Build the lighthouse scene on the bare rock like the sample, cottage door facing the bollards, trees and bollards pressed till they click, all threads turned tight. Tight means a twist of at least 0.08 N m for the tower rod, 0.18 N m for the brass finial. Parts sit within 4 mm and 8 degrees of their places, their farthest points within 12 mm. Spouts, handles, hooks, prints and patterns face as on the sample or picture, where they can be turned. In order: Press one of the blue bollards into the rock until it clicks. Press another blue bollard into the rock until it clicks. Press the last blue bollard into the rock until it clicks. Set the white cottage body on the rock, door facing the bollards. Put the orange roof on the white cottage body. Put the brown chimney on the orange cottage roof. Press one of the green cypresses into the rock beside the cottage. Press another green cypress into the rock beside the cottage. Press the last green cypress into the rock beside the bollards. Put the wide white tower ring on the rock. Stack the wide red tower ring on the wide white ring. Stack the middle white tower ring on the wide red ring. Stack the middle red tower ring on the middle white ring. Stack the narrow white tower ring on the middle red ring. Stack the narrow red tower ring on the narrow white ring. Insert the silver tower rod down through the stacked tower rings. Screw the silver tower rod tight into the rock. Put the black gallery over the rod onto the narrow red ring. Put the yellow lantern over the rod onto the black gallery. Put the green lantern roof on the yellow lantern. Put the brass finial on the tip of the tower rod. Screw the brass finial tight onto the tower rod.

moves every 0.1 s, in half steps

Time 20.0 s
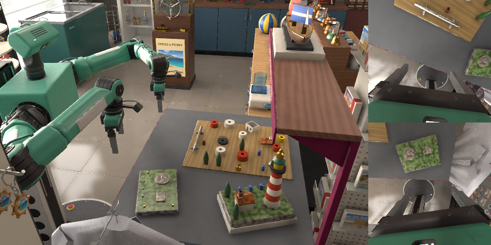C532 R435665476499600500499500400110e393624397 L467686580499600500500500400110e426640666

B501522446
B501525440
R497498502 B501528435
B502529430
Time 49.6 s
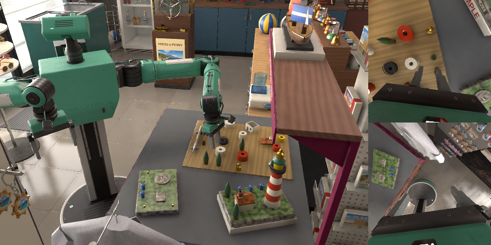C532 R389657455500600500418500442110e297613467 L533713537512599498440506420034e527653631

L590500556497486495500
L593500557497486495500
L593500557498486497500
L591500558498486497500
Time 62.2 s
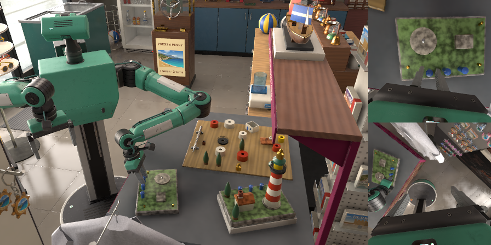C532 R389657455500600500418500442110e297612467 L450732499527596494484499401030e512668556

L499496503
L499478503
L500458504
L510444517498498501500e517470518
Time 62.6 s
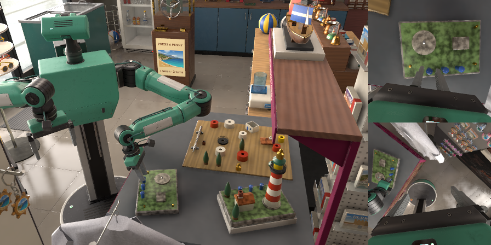C532 R389657455500600500418500442110e297612467 L450726500527596494484499401030e512666556

L525442536499494503540e529466539
L546462559498492504540
L560486576499490505535
L568498586499488505500
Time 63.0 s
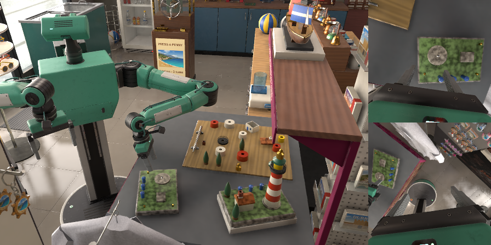C532 R389657455500600500418500442110e297612467 L461719513524597494491497401073e521661570

L569500587499488505500
L566500587499488505500e535486628
L565500585500488504500
L564498583500488504500
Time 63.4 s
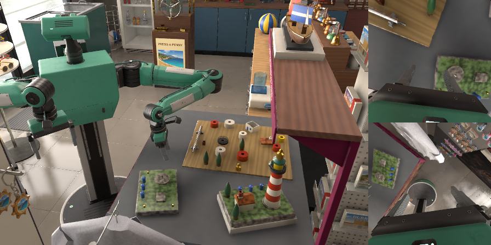C532 R389657455500600500418500442110e297612467 L476719531521598495500495400073e528659598

L565498585499488505500
L567498584499488505500
L569500583500488504500
L569500580500488504500
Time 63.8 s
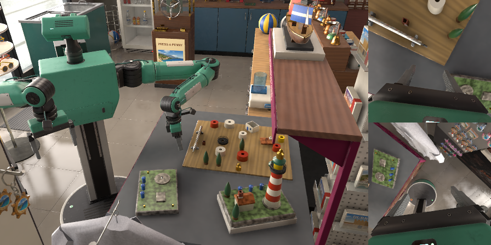C532 R389657455500600500418500442110e297612467 L491719549517598496509495401073e527656629

L572498576500488504500
L574498573500488504500
L578498571499488505500
L581498569499486505500
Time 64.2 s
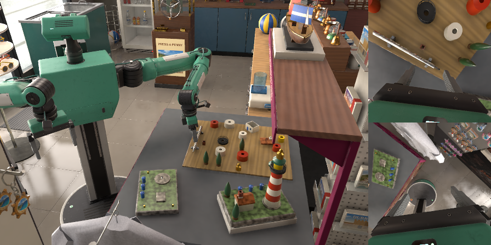C532 R389657455500600500418500442110e297612467 L508719565513599497518494402073e518651655

L584498565500486504500e460490574
L585498559500488504500
L589498557500488504500
L591498554500488504500
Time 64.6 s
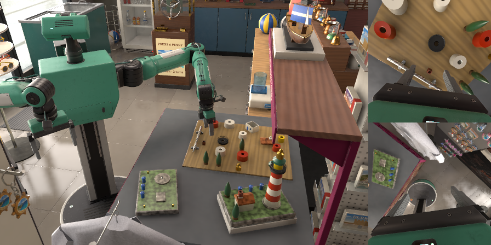C532 R389657455500600500418500442110e297612467 L528719578509600498527495404073e509648669

L592496551499488503500
L592498548499488503500e488502516
L594498547500488504500e498506504
L595496545500488504500e504504495
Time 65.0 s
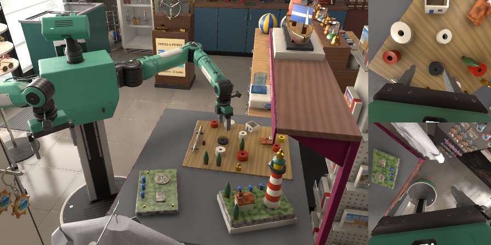C532 R389657455500600500418500442110e297612467 L549719588506600498536496407073e506648673

L595496545502488503500e511504487
L593498546502488503500
L593498546500488504500
L593498546499488503500
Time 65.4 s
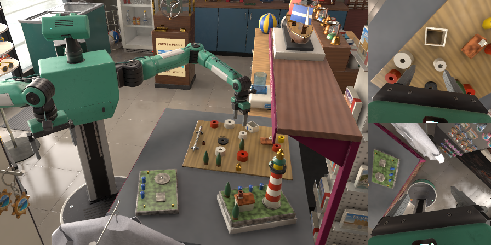C532 R389657455500600500418500442110e297612467 L570719598502600499544498410073e509648670

L592498544501488502500
L577504537501490502500
L557512527501492502500
L532524516
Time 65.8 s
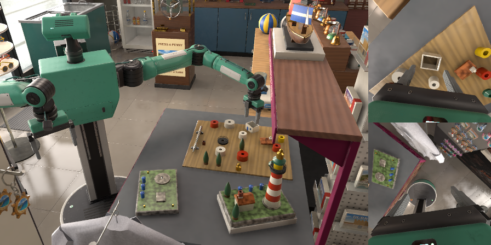C532 R389657455500600500418500442110e297612467 L585722605500600500551500414073e513649664

L514530508
L502522503
L498506501
hold
hold
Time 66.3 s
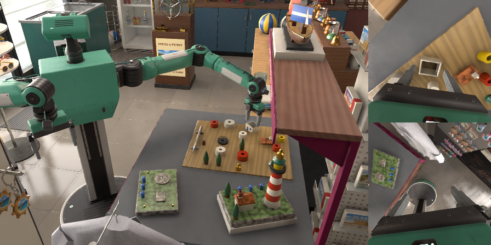C532 R389657455500600500418500442110e297612467 L586726605500600500551500414073e514649662

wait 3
L496496500
hold
L497496499
hold
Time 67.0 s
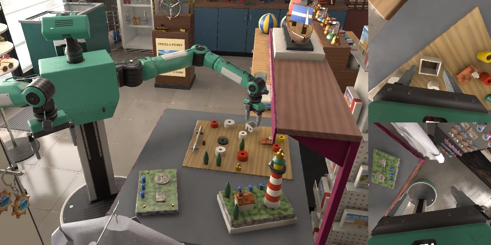C532 R389657455500600500418500442110e297612467 L586726605500600500551500414073e514649662

hold
L498516501
L501534502
L501542502
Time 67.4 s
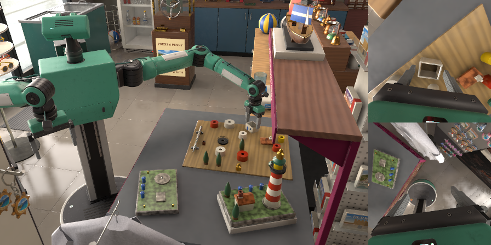C532 R389657455500600500418500442110e297612467 L586731605500600500551500414073e515649661

L500536500
L498520501
hold
hold
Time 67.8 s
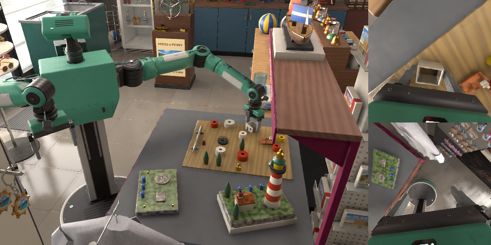C532 R389657455500600500418500442110e297612467 L586735605500600500551500414073e516650660

L496496500500500500477
hold
L498498501
hold
L498494501
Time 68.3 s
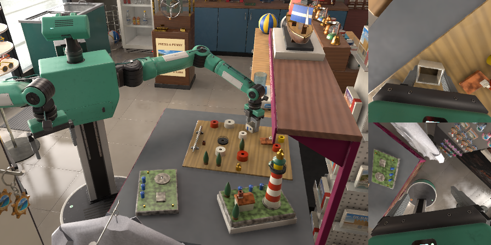C532 R389657455500600500418500442110e297612467 L586735605500600500551500414057e516650660

L498476501
L497454499500500500490e496506509
L494432497
L486420492
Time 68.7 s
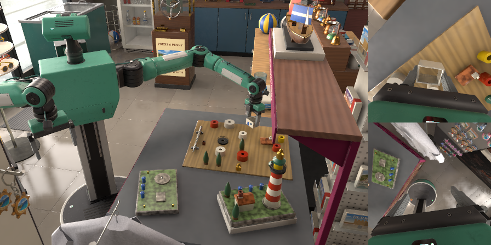C532 R389657455500600500418500442110e297613467 L586724604500600500551500414057e514650662

L472422475500502500500
L455434454500506500500
L441458437500508500500
L432478426500508500500
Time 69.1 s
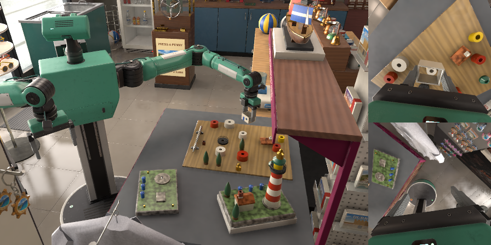C532 R389657455500600500418500442110e297613467 L576713594500600500547500412057e513649664

L427490422500508500500
L426494420500508500500
L425494421500508500500
L426494423500508500500
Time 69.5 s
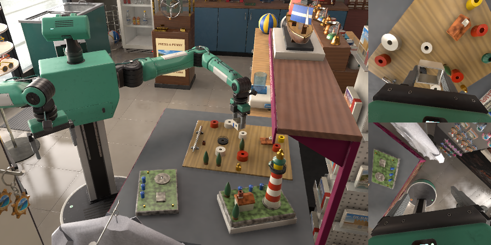C532 R389657455500600500418500442110e297613467 L560712576501600500541500409057e516650660

L427494422498508501500
L426494420499508503500
L426496420501508502500
L426494420500508500500
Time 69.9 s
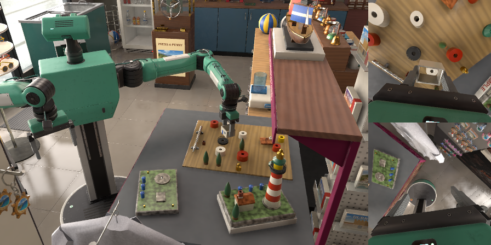C532 R389657455500600500418500442110e297613467 L545712559500600501536501407057e520651651

L426494423500508500500
L426494423500508500500e527508434
L427494422498510501500e524504429
L427494422497510499500e523504424
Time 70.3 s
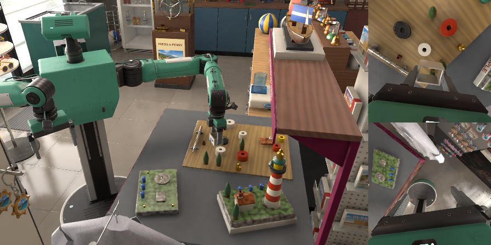C532 R389657455500600500418500442110e297612467 L529711542500600500530500405057e525653637

L427494422500508500500e519506417
L426492420500508500500e517506409
L426494420500508500500e513502407
L427494422500508500500e508506405
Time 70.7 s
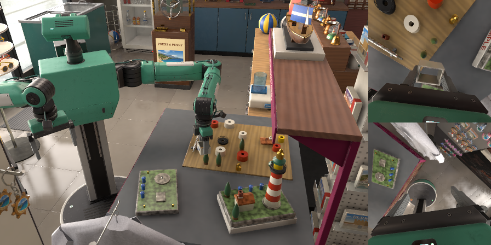C532 R389657455500600500418500442110e297612467 L514710524500600501524501403057e529654619

L427494422498508501500e503508406
L426496423498508501500e498506400
L427494422499508498500e493506400
L426492420499508498500e488506399
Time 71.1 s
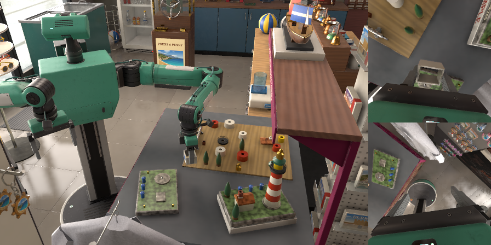C532 R389657455500600500418500442110e297612467 L498709507500600500518500402057e528655599

L426494420500508500500e482502397
L427496422500510500500e477504400
L427494422498508501500e472502403
L428496424498508501500e466502404
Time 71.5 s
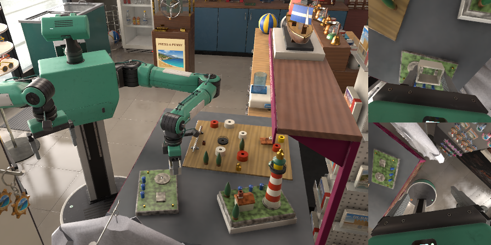C532 R389657455500600500418500442110e297612467 L483709490500600500512500401057e524655577

L432510426499508498500e461510409
Re503506498 L439528434499508498500e459514417
L453552451e468524440
L470566469498502501500e476534463
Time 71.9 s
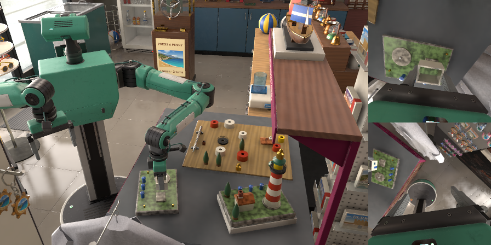C532 R389657454500600500418500442110e297613467 L471717477500600501507501400057e516658560

L488560486498502501500e485528478
L495548499e491522489
L499524503e496516498
hold
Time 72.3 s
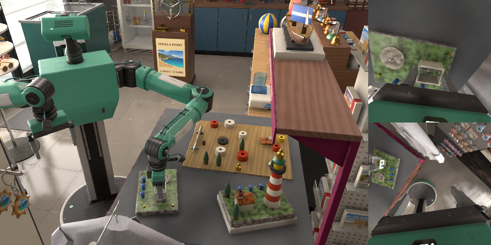C532 R389657455500600500418500442110e297612467 L470726476500600500506500400057e514663558

hold
L498498501
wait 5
L501498502
L502498503
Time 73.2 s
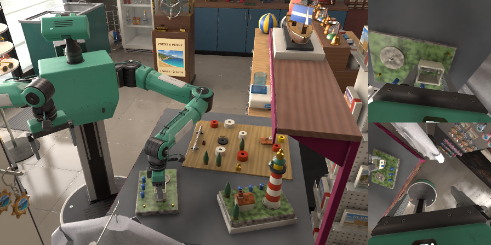C532 R389657455500600500418500442110e297612467 L470726476500600500507500400057e514663558

hold
hold
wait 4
L497508502
L497516502
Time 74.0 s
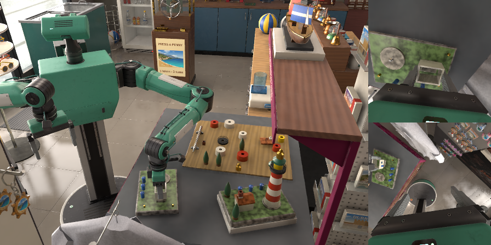C532 R389657455500600500418500442110e297612467 L470727476500600500507500400057e514663558

L497520502
L498518501
L498516501
L498512501
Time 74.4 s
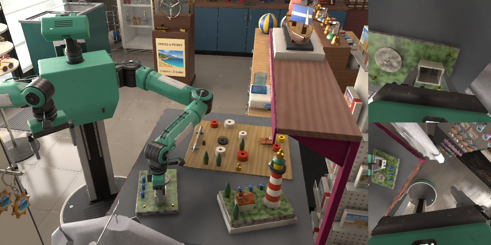C532 R389657455500600500418500442110e297612467 L470731476500600500507500400057e514665558

L499506503
hold
hold
L499502503500500500513
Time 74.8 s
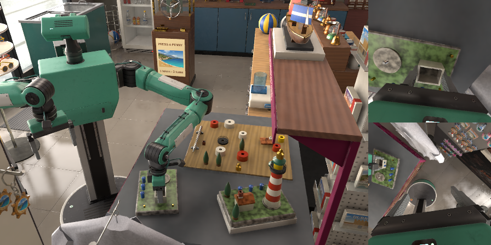C532 R389657455500600500418500442110e297612467 L470732476500600500507500400057e514666558

hold
hold
hold
L498484501
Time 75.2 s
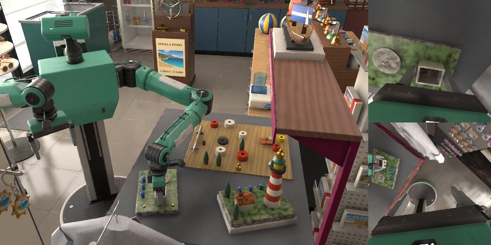C532 R389657455500600500418500442110e297612467 L470732476500600500507500400070e514666558

L498464501
L503442505
L511424512e509466508
L529430527500502500497e518462524
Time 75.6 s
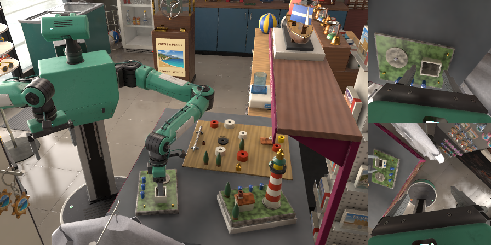C532 R389657455500600500418500442110e297612467 L472719477500600500506500400070e515661560

L555450547500502500497
L577474562500502500500
L587488567
L587496570501502502500
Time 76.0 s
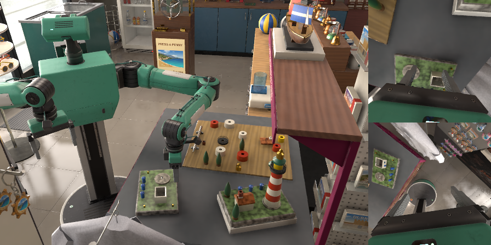C532 R389657455500600500418500442110e297613467 L488714490500600499505499400067e523658575

L586498568e526496584
L585498567502502499500e521490580
L586498568501504497500e516494581
L584498569e513498578
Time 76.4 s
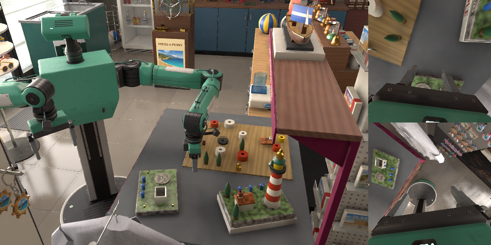C532 R389657455500600500418500442110e297612467 L507714504500600500503500400067e528657594

L586496568500502500500e509492576
L586498568
L585496567500502500500
L585496567
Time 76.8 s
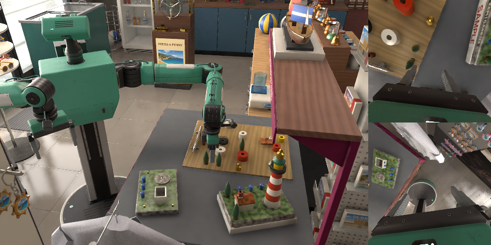C532 R389657455500600500418500442110e297613467 L526714519499600500501500400067e529655611

L586498568502502499500
L583498568
L585496567500502500500
L585496567
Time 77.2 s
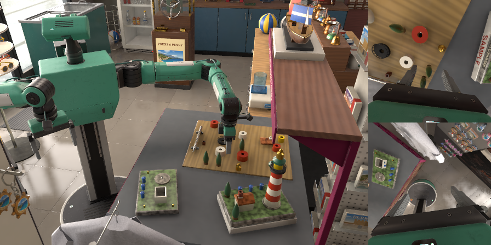C532 R389657455500600500418500442110e297613467 L545714533499600500500500400067e528655624

L584496569499502498500e493492541
L583496568501504497500e494490534
L585496567
L585496567500502500500
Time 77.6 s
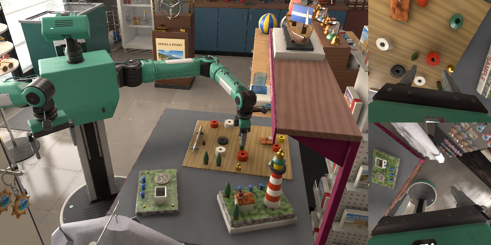C532 R389657455500600500418500442110e297612467 L564714548500600500498500400067e526653633

L585496567500502500500
L584496569
L583496568501502497500
L585496567
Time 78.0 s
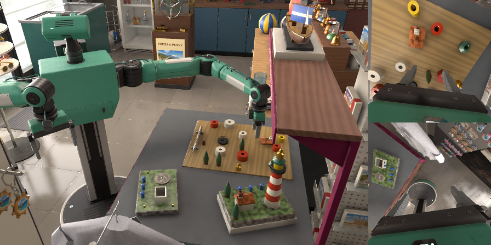C532 R389657455500600500418500442110e297613467 L583714562500600500496500400067e525653637

L584498565500502500500
L572512558500502500500
L555532544
L535544528501502497500
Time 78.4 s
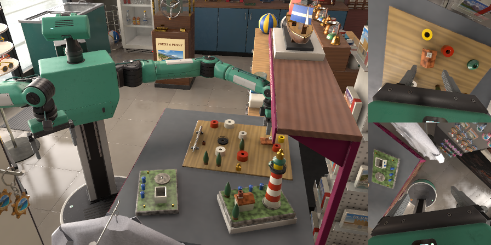C532 R389657455500600500418500442110e297613467 L598718574499600500495500400067e526654634

L514546513
L502534503
L498514501
hold
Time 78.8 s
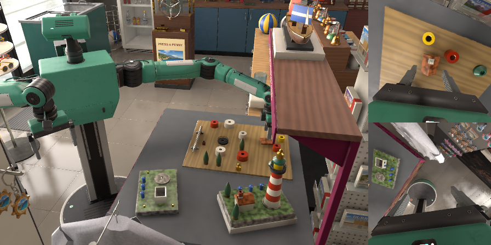C532 R389657455500600500418500442110e297613467 L599725575500600500495500400067e526656633

hold
hold
hold
L496496500
L495496499
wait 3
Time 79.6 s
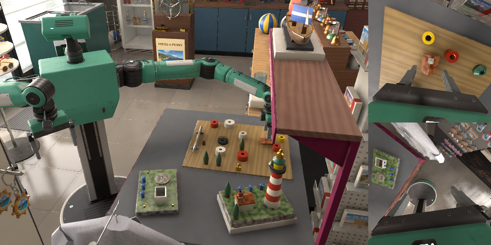C532 R389657455500600500418500442110e297613467 L599725574500600500495500400067e526656633

L497510499
L499524498e504498486
L499538498e503504482
L500542500
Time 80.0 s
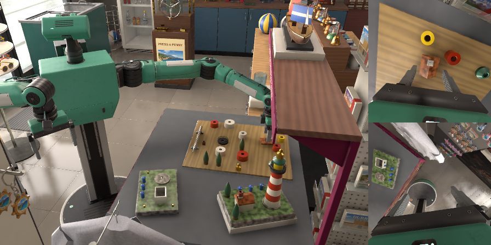C532 R389657455500600500418500442110e297613467 L599730574500600500494500400067e527656631

L498538504
L497526502
L497512502
hold
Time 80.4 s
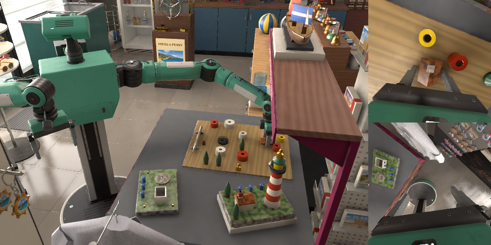C532 R389657455500600500418500442110e297613467 L599736574500600500494500400067e527658630

hold
L497496499500500500478
hold
hold
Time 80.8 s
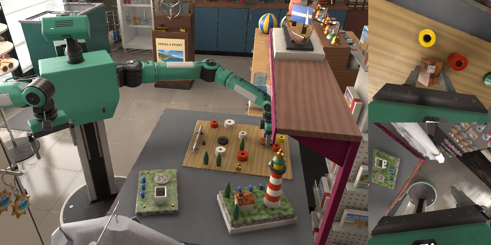C532 R389657455500600500418500442110e297613467 L599736574500600500494500400051e527658630

hold
L498494501
L498476501
L493458495500502500490
L474450476500510500500
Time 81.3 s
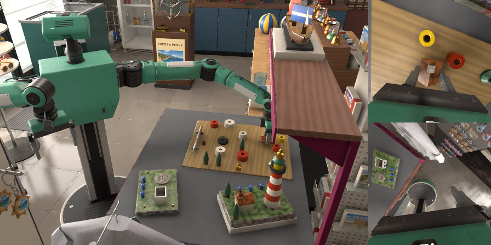C532 R389657455500600500418500442110e297613467 L599732573500600500494500400051e527657631

L455454450500516500500
L442468432500522500500
L433480421500526500500
L430488418500526500500
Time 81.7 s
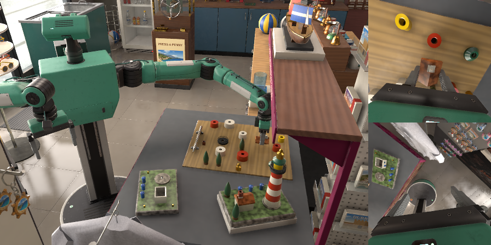C532 R389657455500600500418500442110e297613467 L588726560500600500479500402051e527656630

L431490420500526500500
L431488417500526500500e508498458
L431488417500526500500
L430486418498528501500
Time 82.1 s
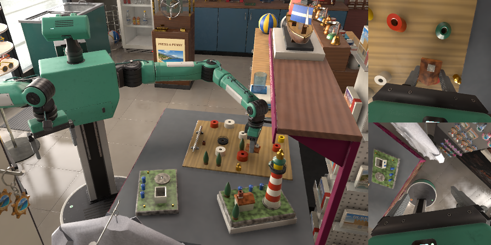C532 R389657455500600500418500442110e297613467 L573724542500600501460501408051e528656623

L429490421498528501500
L427488422500526500500
L424488424500526500500
L420488426500528500500e502498443
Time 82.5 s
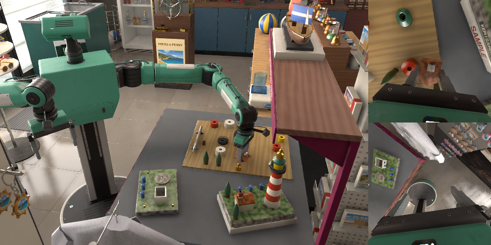C532 R389657455500600500418500442110e297613467 L558722525500600500442500418051e529657614

L418488430500528500500
L418486434500526500500
L416488438500526500500
L410490441500528500500
